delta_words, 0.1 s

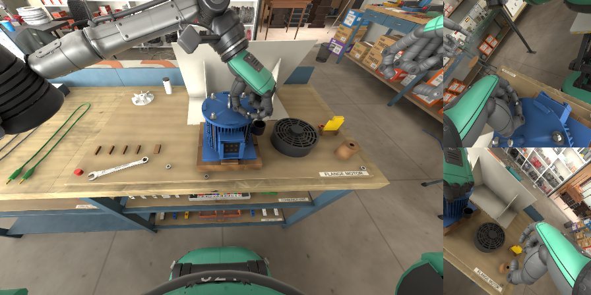R 317 137 249, 0 100 1, -20 -1 98, 24, tips 16 20 106, 17 74 107, 7 43 74, -10 40 66, -21 39 60. L 69 236 287, 0 100 0, -89 0 45, 1, tips 18 -34 106, 18 -57 108, 7 -44 64, -10 -41 57, -22 -41 52. Base. Head -2 43. Camera 413, 0 78 63, 100 0 0

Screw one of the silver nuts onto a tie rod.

R near 1 tipaway 0 close 1t500500500i499500500m500500500r500500499l500500499 L right 1 up 2 near 2 cw 27 close 1t502486492i503513492m500499498r500500500l500500500 B500500500
